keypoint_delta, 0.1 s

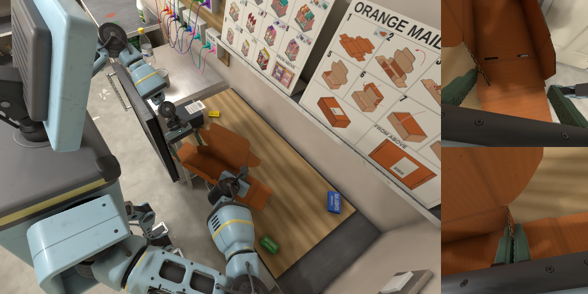R 88 792 395, 44 63 63, 82 0 -57, 2. L -142 790 508, 43 72 -55, -80 2 -60, 110. Base. Camera 1713, -1 83 56, 100 1 0

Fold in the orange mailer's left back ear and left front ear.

R500505500508500496500500500 L488500474520500500505500519 B500500500
